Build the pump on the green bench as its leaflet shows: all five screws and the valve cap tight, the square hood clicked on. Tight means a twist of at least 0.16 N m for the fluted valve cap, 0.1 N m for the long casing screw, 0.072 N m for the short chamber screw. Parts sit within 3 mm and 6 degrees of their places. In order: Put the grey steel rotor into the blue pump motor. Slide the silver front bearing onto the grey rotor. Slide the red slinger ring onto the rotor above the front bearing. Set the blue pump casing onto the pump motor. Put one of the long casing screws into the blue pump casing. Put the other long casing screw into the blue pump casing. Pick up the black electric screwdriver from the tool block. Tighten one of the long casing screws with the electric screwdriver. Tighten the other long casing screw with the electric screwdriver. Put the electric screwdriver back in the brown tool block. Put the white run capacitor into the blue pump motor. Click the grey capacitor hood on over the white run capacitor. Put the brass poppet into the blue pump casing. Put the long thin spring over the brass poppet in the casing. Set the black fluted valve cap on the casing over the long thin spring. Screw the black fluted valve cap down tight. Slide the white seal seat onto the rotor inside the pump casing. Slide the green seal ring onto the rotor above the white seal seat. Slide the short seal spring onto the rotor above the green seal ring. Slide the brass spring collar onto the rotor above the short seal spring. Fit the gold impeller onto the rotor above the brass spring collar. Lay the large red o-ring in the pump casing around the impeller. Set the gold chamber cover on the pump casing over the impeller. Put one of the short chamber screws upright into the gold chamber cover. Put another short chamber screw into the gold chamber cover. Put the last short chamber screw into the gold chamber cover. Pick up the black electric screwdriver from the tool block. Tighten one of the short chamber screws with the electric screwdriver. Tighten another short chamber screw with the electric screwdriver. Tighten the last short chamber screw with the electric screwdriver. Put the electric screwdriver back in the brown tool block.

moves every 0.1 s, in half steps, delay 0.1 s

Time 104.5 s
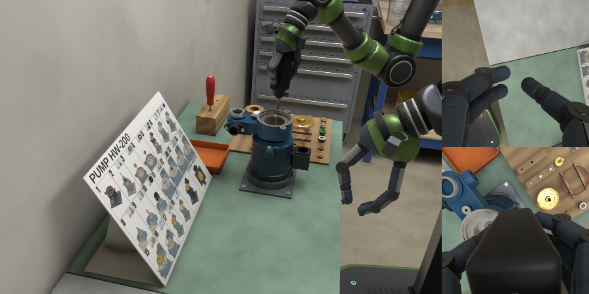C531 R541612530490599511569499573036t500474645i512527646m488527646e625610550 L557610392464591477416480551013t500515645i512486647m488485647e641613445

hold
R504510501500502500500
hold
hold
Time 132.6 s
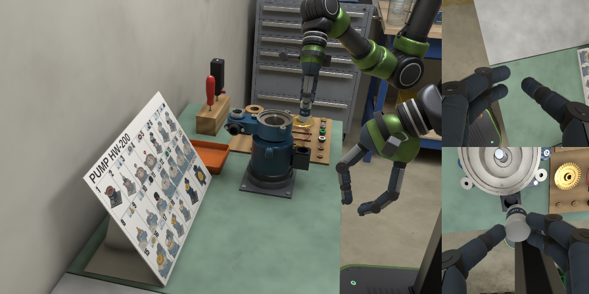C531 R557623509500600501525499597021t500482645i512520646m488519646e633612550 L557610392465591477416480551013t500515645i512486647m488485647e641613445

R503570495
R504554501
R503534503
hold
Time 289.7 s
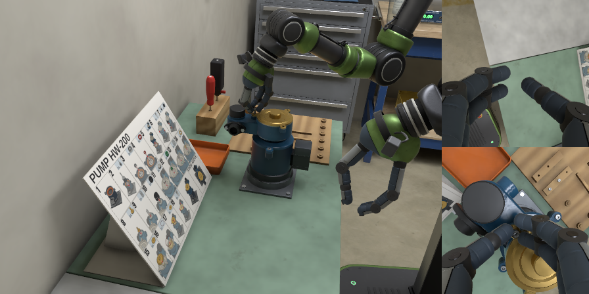C531 R523628517497596529578484561002t500489646i512507646m488509646e612605541 L557610392464591477416480551013t500515645i512486647m488485647e641613445

Rt500499500i500501500m500501500
Rt500497500i500503500m500502500
Rt500496500i500504500m500504500
Rt500496500i500505500
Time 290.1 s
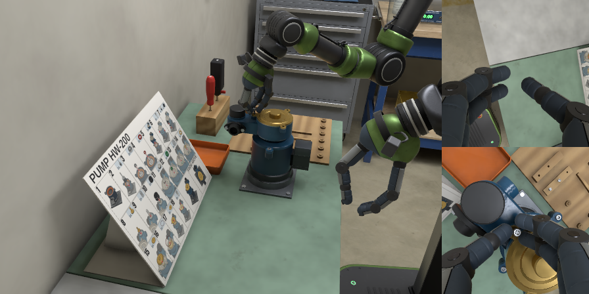C531 R523629517497596529578484561007t500487646i512510646m488511646e613605541 L557610392464591477416480551013t500515645i512486647m488485647e641613445

Rt500498500
hold
Ri500502501m500501500
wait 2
R504494501t500499500i500501500m500501500
R502488501499500498500
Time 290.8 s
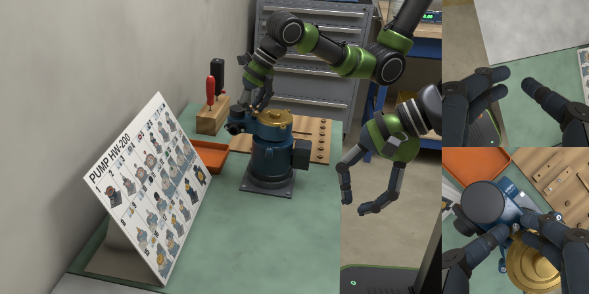C531 R523628517497596529578484561013t500485646i512514647m488514646e613605541 L557610392464591477416480551013t500515645i512486647m488485647e641613445

R502480501500500494500m500501500
R501474502501500490500
R501476502503500490500
R501480502502500492500
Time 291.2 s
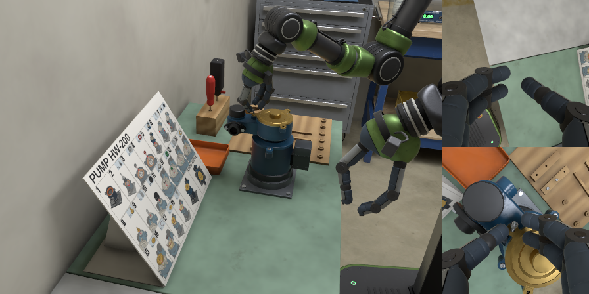C531 R523625517501596530577480561014t500484646i512515647m488515647e609603540 L557610392464591477416480551013t500515645i512486647m488485647e641613445

hold
hold
hold
hold
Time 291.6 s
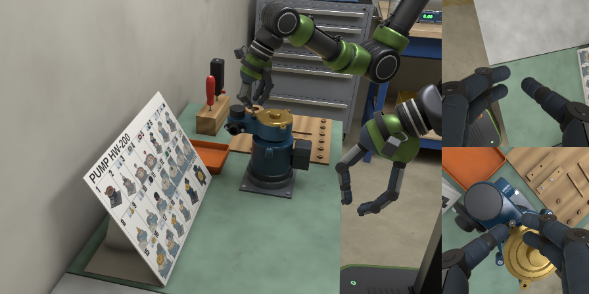C531 R523624517503595530576478561014t500484646i512515647m488515647e608602539 L557610392464591477416480551013t500515645i512486647m488485647e641613445

R501498502496498499500
R501500504490494497500
R500500506482488497500
R500502508474482495500
R499502512468478496500
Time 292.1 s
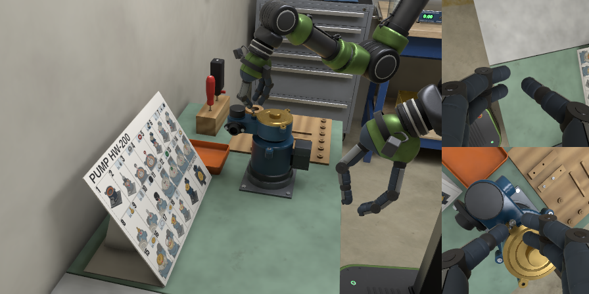C531 R522624517503597522572482567014t500484646i512515647m488515647e608603542 L557610392464591477416480551013t500515645i512486647m488485647e641613445

R499504512464476495500
R497504512464476495500
R497504512462476494500
R497502512462476494500
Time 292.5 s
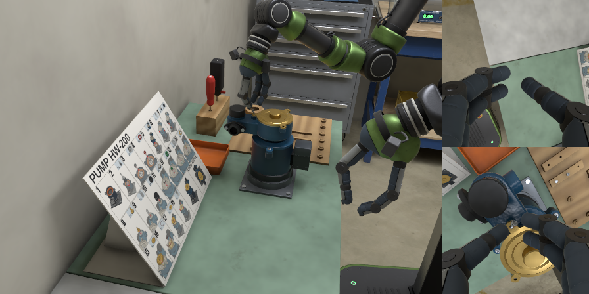C531 R522625519505600502562495579014t500484646i512515647m488515647e608603547 L557610392464591477416480551013t500515645i512486647m488485647e641613445

R497502512462476494500
R497502512462476494500
R496504514462476494500
R496504514464476495500
